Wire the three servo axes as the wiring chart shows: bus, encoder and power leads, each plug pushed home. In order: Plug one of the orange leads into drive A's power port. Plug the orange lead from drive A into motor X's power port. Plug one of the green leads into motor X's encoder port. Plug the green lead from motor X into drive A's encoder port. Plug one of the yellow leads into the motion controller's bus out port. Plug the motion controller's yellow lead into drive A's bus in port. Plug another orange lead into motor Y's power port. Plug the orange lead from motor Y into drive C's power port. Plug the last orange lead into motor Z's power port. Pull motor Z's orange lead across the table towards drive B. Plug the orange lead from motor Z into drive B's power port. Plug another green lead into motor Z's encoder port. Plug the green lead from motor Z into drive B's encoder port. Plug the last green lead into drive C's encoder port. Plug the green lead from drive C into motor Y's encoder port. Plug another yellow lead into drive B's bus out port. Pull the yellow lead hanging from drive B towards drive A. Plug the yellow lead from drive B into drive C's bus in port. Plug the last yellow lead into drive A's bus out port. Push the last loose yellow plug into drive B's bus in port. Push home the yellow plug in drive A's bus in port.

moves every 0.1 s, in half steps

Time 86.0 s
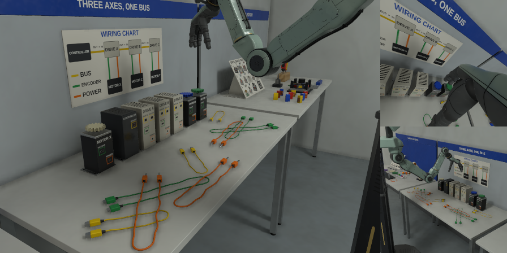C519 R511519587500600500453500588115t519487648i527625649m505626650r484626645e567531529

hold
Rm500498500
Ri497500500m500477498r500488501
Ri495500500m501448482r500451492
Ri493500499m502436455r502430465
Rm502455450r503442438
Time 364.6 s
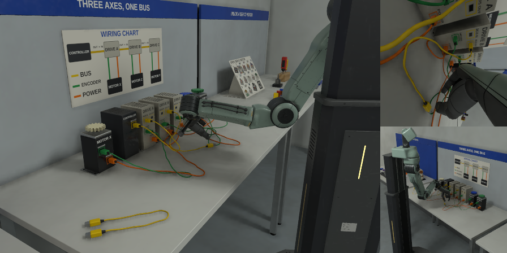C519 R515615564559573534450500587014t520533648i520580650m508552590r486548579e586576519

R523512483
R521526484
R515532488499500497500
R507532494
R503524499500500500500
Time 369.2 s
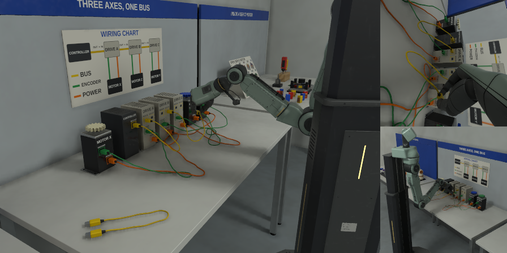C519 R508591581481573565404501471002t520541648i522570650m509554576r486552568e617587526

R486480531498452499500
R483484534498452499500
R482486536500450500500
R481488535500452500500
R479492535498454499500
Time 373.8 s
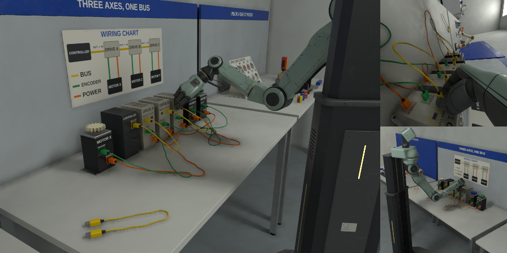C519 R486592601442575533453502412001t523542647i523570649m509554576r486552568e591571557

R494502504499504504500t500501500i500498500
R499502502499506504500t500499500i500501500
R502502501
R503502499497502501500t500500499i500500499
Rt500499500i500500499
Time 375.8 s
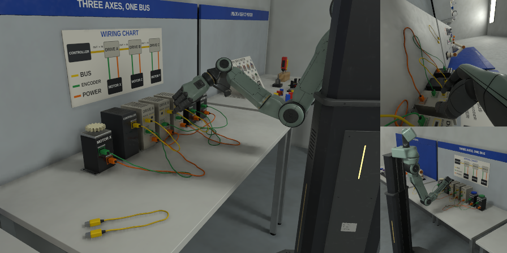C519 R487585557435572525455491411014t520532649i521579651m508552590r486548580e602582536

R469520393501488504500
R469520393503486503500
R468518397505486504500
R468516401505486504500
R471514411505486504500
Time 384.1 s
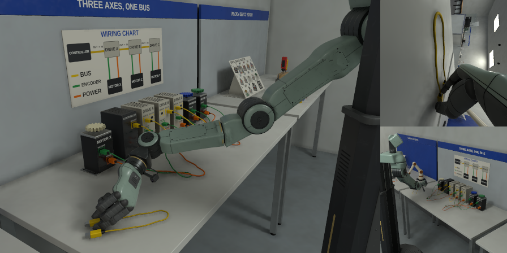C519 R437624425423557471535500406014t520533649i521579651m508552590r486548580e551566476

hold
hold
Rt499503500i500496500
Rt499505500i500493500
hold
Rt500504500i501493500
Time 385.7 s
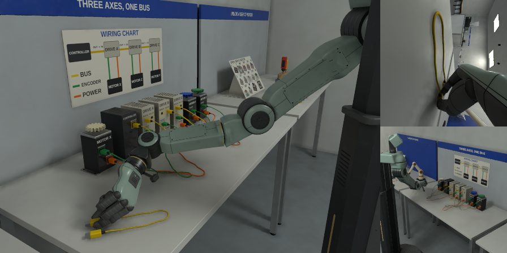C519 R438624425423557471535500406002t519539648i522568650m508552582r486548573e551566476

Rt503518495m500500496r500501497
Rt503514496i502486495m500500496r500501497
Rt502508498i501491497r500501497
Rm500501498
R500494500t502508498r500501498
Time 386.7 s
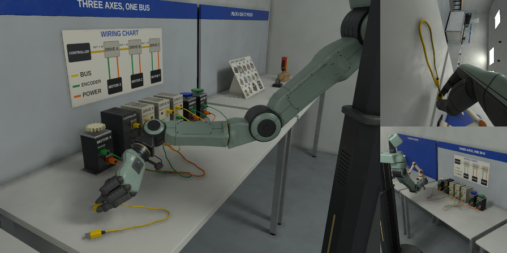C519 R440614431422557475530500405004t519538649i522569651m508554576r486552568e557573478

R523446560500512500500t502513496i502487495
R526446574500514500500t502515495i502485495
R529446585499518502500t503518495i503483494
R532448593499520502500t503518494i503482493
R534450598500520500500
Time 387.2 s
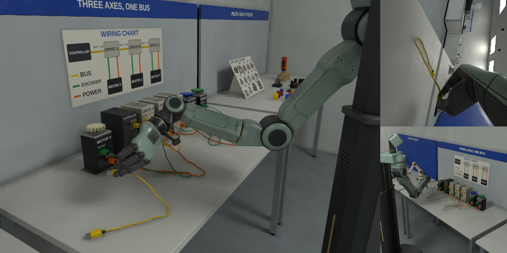C519 R448599455418556488514500401003t519539648i522568650m508554575r486552568e569583485

R533456602501522498500
R532462603500522500500
R534466604500522500500
R535468607500522500500
R535472607500522500500
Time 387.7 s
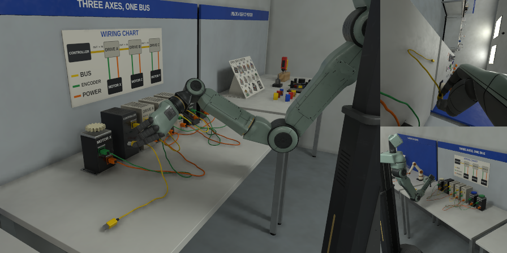C519 R458589484418556505493500400003t520539648i522568650m508554575r486552568e579589493

R533476608501522498500
R532480610501524498500
R532484610500524500500
R532488610502524501500
R532490612503524499500
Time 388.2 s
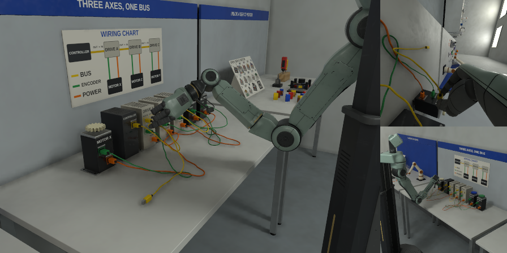C519 R468584515421557523472500404003t520539648i522568650m508554575r486552568e586591501

R530494611501522498500
R527498608500522500500
R520504601500522500500t502515496i502485495
R516510591501520498500t503517495i503483494
R509514580503516499500t503518495i503482494
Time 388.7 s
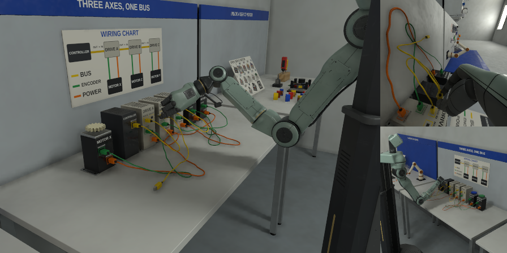C519 R474585544427558538454500411003t520539648i522569650m508554575r486552568e589591509

R503518567502514501500t503516495i503483494
R494522551500510500500t502514496i502485495
R489524536500508500500t502512496i502487495
R488522521t502514496i502485495
R490516509t502516495i503483494
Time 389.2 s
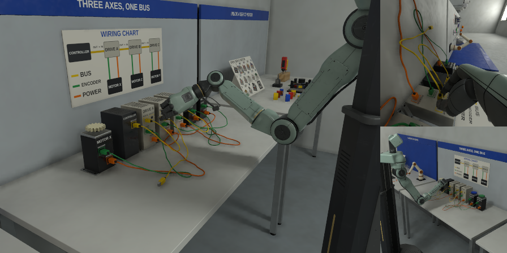C519 R472591555430557543448500415003t520539648i521569651m508554575r486552568e589590512

R494508504t502515496i502485495
Rt502509498i502491497
Rt502508498i501492497
hold
hold
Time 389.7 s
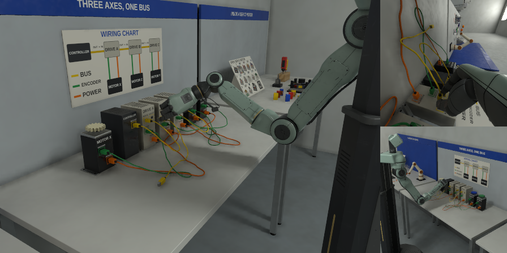C519 R472592555430557543448500415004t520539649i521569650m508554575r486552568e589590512

R490500503497500501500
R480500508495500502500
R479500510
R485500507497500501500
R490498503497500501500
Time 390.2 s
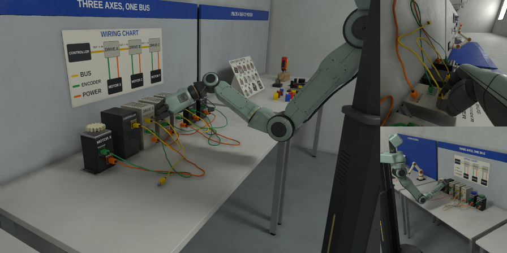C519 R467592557429558541448497415004t520539649i521569650m508554575r486552568e586588514

hold
hold
hold
hold
R497502503501498498500
R492502505503496497500
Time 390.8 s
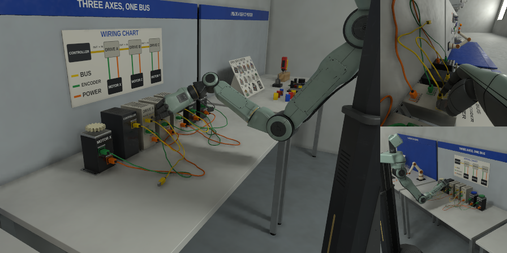C519 R467592557429558541448497415004t520539649i521569650m508554575r486552568e585587515

R491500507
R492500505
R494500504
R495498502
R497498503
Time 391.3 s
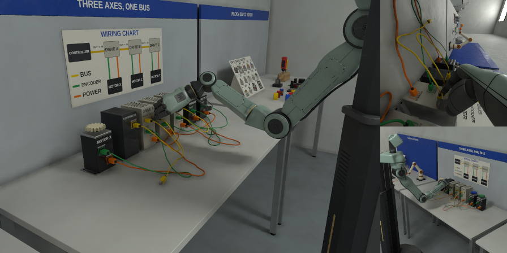C519 R465592559429558540449498414004t520539649i521569650m508554575r486552568e583585516

R496500505
Rt500510497i501490497
R497500503t500511497i502489497
Rt500513496i502487496
Rt501514496i503485495
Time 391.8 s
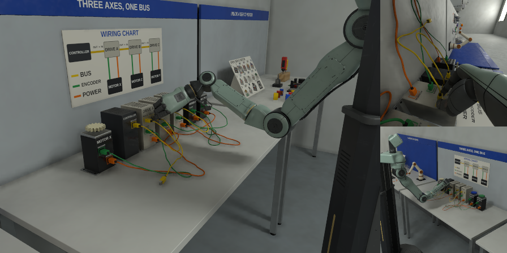C519 R465592559429558540449498414003t520539648i522569651m508554575r486552568e583585516

Rt501519494i503480493m500500501
R494500504t503528489i505471487
R492500505t503530488i505470486
R488500509
R486502510i505470486
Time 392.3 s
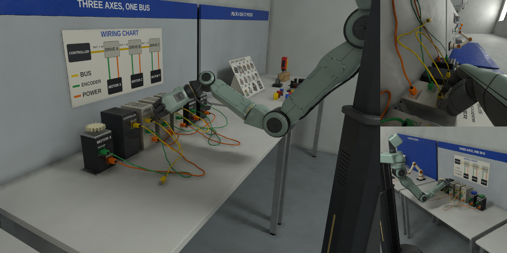C519 R464592560429558540449498414002t520540648i523568651m508554576r486552568e582584517

R486502510505496498500
R483502511508496496500
R482502515497496501500
R483500517488498509500
R484500513497500503500
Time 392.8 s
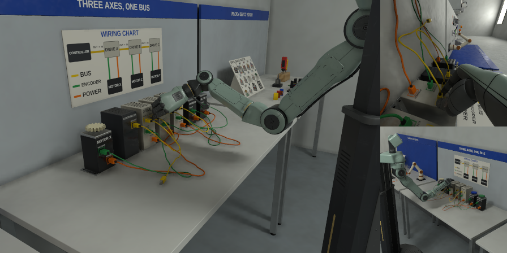C519 R462592561428558537452496412002t521540648i522568650m508554576r486552568e581582519

R481502512510500495500
hold
hold
hold
R488504509501502503500t501515495i503484494
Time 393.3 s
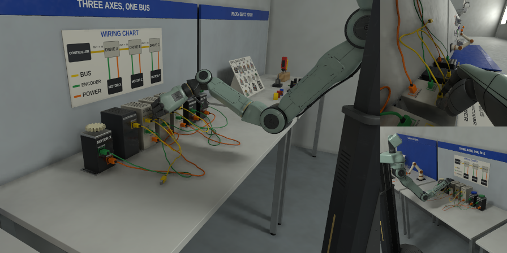C519 R462592561429559539452501412002t521540648i522568650m508554576r486552568e579582519

R494502504499504504500t500499500i500499500
R499502502497506503500i500501500
R502502501
R503502499t501500500
Rt501499500i500500499
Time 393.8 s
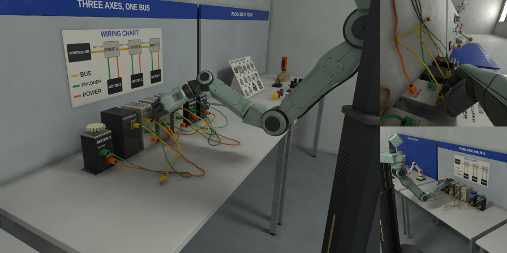C519 R463592560429558540450499413005t521538648i521571651m508554576r486552568e581584518

Rt500495500i499504499m500500501r500500501
Rt499491500i498511499m500501504r500498505
Rt498493500i498513499m500499508r500499506
Rt498497501i498512500m500499505r500499506
R499500497t499501501i498511501m500497506r500499506
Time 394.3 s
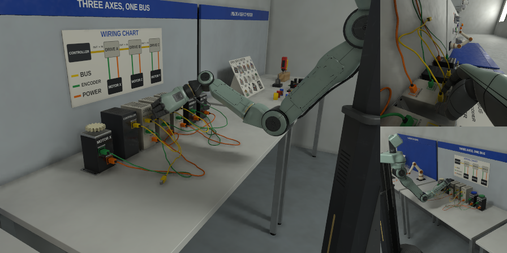C519 R463592561429558540450498414016t520530648i521577648m508553583r486551574e581584518

Rt499502500i498510501m500498505r500498505
Rt500503500i499509501m499500506r500498504
R506498496i500500501
R518488492t500501500m500501502
R535478498i500498501
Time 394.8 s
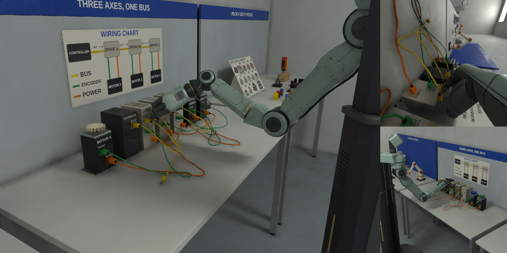C519 R465591560429558540450498413015t520533649i520583650m508552589r486548579e583585517

R547468511t500502499i500499499
R550460516498502499500t500499500i500498500
R546454513494504498500t500499500i500498500
R536460494489512494500
R524476468483520489500
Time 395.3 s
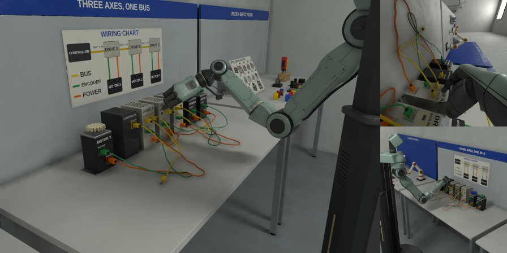C519 R477581561432561541446496416014t519533649i520580650m508552590r486548579e587586518

R516488446476528485500
R512496432469534480500
R507504424464538476500
R501510422462540475500
R495518421458540474500
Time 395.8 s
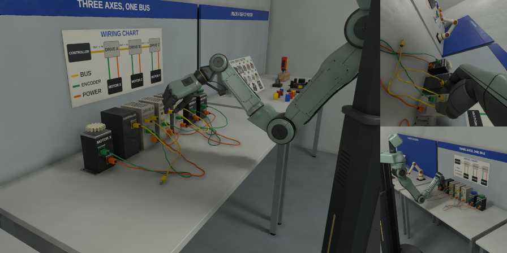C519 R481581545456581538423487438014t519533649i520580650m508552590r486548579e584588509

R491524420454542475500
R487530421449542475500
R483536424447540476500
R484538428446538478500
R484540432445538482500
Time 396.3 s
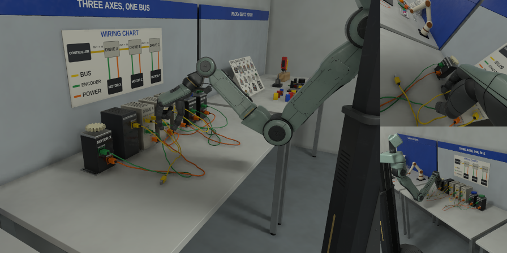C519 R479591519490600501402490483014t519533649i520580650m508552590r486548579e578587503

R486540439447534487500
R491540448451530493500
R495538456456528497500
R497534463462524499500
R499532468468518501500
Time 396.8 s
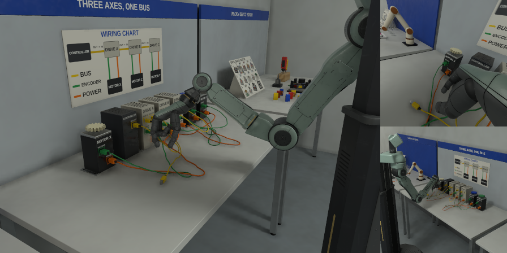C519 R476602504492591460401498515014t519533649i520580650m508552590r486548579e583590499

R499530474473514503500
R501528481480512503500
R502526488487508502500
R503520492491506501500
hold
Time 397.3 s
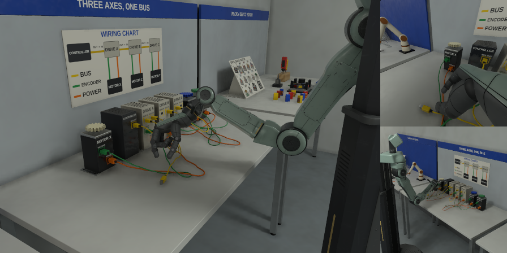C519 R476609498486583445403500525014t519533649i520580650m508552590r486548579e590594497

hold
hold
hold
R502506490497500501500t500501500i500499500
R502514477493500502500t500505499i500495499m500500498r500500499
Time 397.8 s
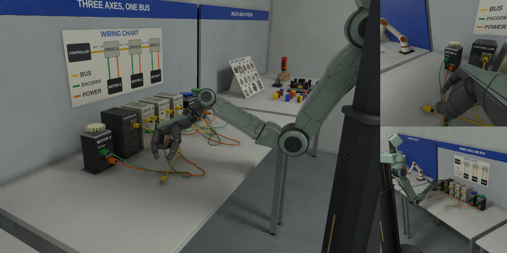C519 R476610496485582444403500525014t520533649i520579650m508552590r486548579e590594497

R505522468489502502500t500501500i500499500m499500500r500500501
R507530464486504503500t500503499i500497499m500500499r500501500
R506538466488504504500t500499500i500502500m500500501r500500501
R504542472490502505500
R502540482492502504500t500498501
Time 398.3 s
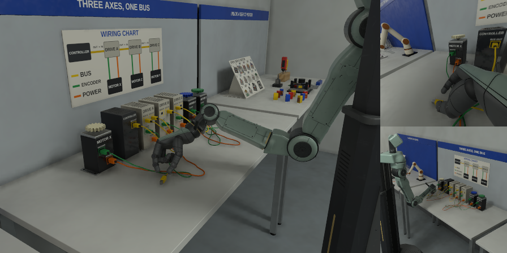C519 R477618488482575436404500527011t520535648i521578649m508552589r486548580e597597493

R502534490
R501526496
R501516498
R500508500
hold
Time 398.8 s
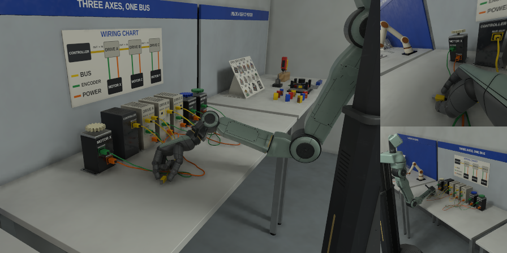C519 R477624487481574435404500528013t520534649i521578650m508552590r486548580e599598492

hold
Rt499503500
Rt499506500i500497501
hold
Rt499506499i500496500
Rt499505500i501494500
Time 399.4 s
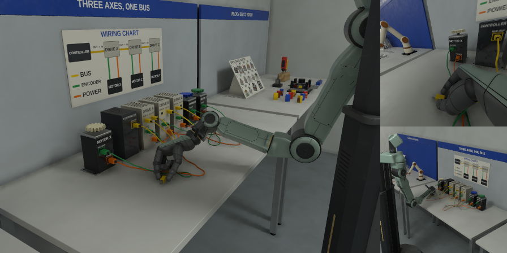C519 R477624487481574435404500528005t521540649i521575650m508552590r486548580e599598492

Rt499505500i501494500
Rt499504500i501494500
Rt499504499i500495499
Rt500511496i502488496m500500497r500501497
Rt501518494i503482494m500499496r500500496
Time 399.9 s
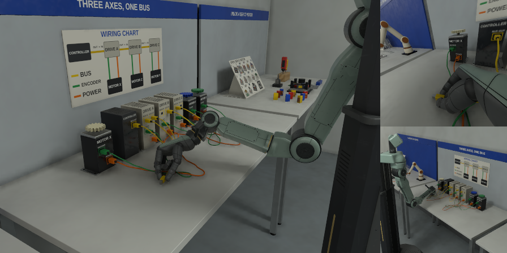C519 R477624487481574435404500528000t521542649i522570650m508552588r486549578e599598492

hold
Rt500512497i502489497m500500496r500500497
Rt500510497i501491497m500500496r500500497
Rm500500496r500500497
Rm500500496r500501497
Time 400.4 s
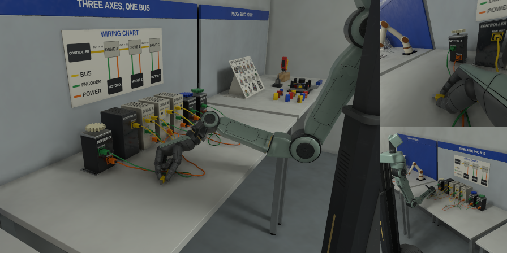C519 R477624487481574435404500528000t521542649i522570651m508552582r486548573e599598492

Rm500500496r500501497
hold
Rm500501497r500501497
R500498500498500499500
R501488503
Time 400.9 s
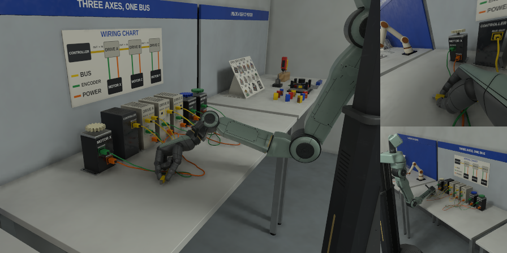C519 R477624487481573435404500528000t520543649i522571651m508553577r486550569e599598492

R502474507499504497500m500501498r500501498
R502458518497512490500
R504446529495518485500t501511497i502489497m500501499r500501499
R506436547491526478500t501513496i502487496
R509432563485536471500t501514496i502485495
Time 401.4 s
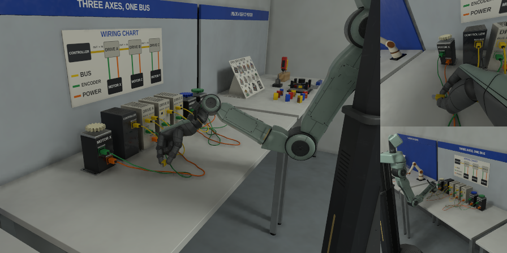C519 R479610495479572434412515544000t520543649i522570651m508554575r486551567e596597494

R510432578479546465500t502516495i502483494
R512434590474552461500t502518494i503482493
R514440595469556463500t502519494i503480493
R515452597464556465500
R517462598460556470500
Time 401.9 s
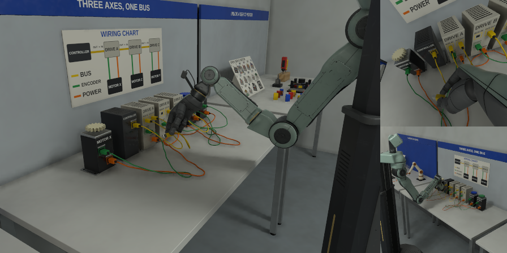C519 R482593520465559427454557568000t519543649i521570651m508554575r486552567e585590505

R518468596456558473500t503519494
R517474594454558479500
R515480593454556485500
R515488593452556491500
R514494588453554495500
